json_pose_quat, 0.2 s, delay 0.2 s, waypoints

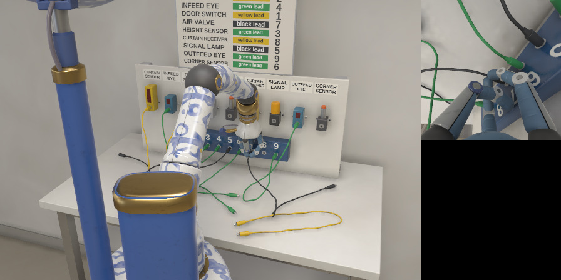R 602 -222 89, 16 -6 -99, 92 -37 17, 13, tips 0 28 99, 8 -2 141, -8 -2 141. Base. Camera -794 -107 781, 91 2 -41, 1 -100 -2
{"arm": {"position": [0.602, -0.222, 0.089], "rotation": [0.070, 0.825, 0.559, 0.048], "gripper": 0.013, "thumb": [0.000, 0.028, 0.099], "index": [0.008, -0.002, 0.141], "middle": [-0.008, -0.002, 0.141]}, "base": [0.000, 0.000, 0.000]}

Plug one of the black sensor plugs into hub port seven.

{"arm": {"position": [0.608, -0.224, 0.091], "rotation": [0.110, 0.820, 0.556, 0.077], "gripper": 0.012, "thumb": [0.000, 0.028, 0.100], "index": [-0.007, -0.001, 0.133], "middle": [0.007, -0.003, 0.133]}, "base": [0.000, -0.001, 0.000]}
